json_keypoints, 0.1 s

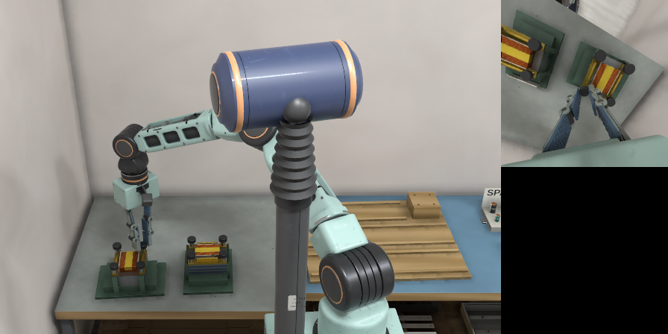R 466 448 99, -1 0 -100, -63 78 1, 21. Base. Camera -963 244 1170, 85 -4 -52, -6 -100 -1
{"arm": {"points": [467.5, 447.6, 219.0, 478.7, 431.8, 98.8, 453.2, 463.4, 99.2]}, "base": [0.0, 0.0, 0.000]}

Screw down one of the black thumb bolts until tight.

{"arm": {"points": [467.0, 448.2, 219.0, 469.2, 432.4, 99.0, 462.1, 463.4, 99.0]}, "base": [0.0, -0.1, 0.000]}
